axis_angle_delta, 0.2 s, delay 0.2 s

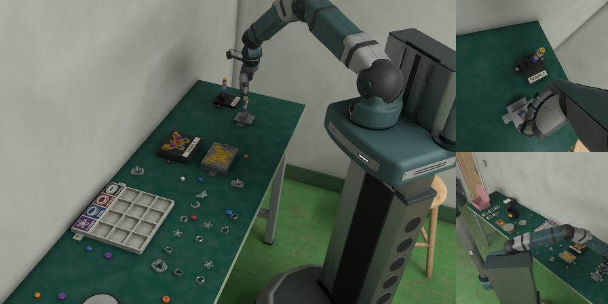R 113 -586 87, 26 55 -80, -34 -72 -60, 3, tips 15 19 125, 20 36 109, 5 39 104. Base. Camera 965 846 1083, -39 -70 -60, -89 45 6

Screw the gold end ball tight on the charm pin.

position: -0.8 0.4 0.0; rotation: 0.00 0.00 -1.00 35.2; gripper: 0.0; thumb: -0.1 0.8 -0.1; index: 0.0 0.0 0.0; middle: 0.0 0.1 0.0
base: 0.0 0.0 0.0
